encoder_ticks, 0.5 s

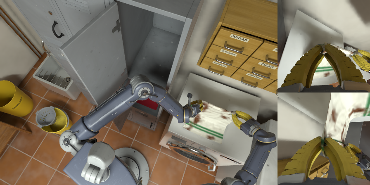R joints 73 49 -70 49 -67 79 74, 780 -414 1061, 40 77 -49, -90 42 -8, 0. L joints 116 -16 -136 88 64 -55 -171, 703 -193 1065, 80 -19 -57, 29 -72 64, 0. Camera 132 -128 2229, 31 25 -92, 60 -80 -1
2883,2608,1249,2606,1291,2946,2890,0,3363,1864,499,3047,2777,1418,100,0

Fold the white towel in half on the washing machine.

2880,2517,1244,2472,1268,2917,2776,0,3230,1833,517,2880,2867,1247,84,0
